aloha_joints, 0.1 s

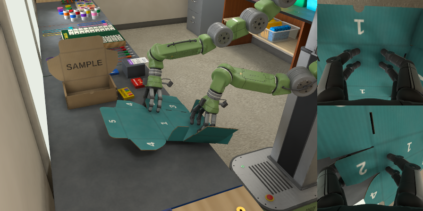R joints 6 45 14 25 55 -85 -74, 733 -145 812, 29 45 -84, 0 88 47, 80, tips 18 -48 147, 18 48 147, -18 48 147, -18 -48 147. L joints -25 -4 49 55 21 -97 -35, 565 14 777, 35 0 -94, -1 100 0, 47, tips 18 32 147, 18 -31 146, -18 -32 146, -18 31 146. Torso joints 674. Base. Camera 1080 884 1534, -29 -79 -55, -94 35 0
[-0.432, -0.078, 0.852, 0.963, 0.367, -1.694, -0.615, 0.37, 0.018, 0.032, 0.147, 0.018, -0.031, 0.146, -0.018, -0.032, 0.146, -0.018, 0.031, 0.146, 0.103, 0.791, 0.250, 0.439, 0.959, -1.479, -1.285, 0.63, 0.018, -0.048, 0.147, 0.018, 0.048, 0.147, -0.018, 0.048, 0.147, -0.018, -0.048, 0.147, 0.674, 0.000, 0.000, 0.000]

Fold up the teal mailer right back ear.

[-0.415, -0.036, 0.835, 0.911, 0.408, -1.712, -0.621, 0.40, 0.019, 0.032, 0.147, 0.018, -0.033, 0.147, -0.018, -0.032, 0.147, -0.018, 0.033, 0.147, 0.090, 0.769, 0.274, 0.453, 0.942, -1.479, -1.258, 0.60, 0.018, -0.049, 0.147, 0.018, 0.041, 0.147, -0.018, 0.041, 0.147, -0.018, -0.041, 0.147, 0.674, 0.000, 0.000, 0.000]
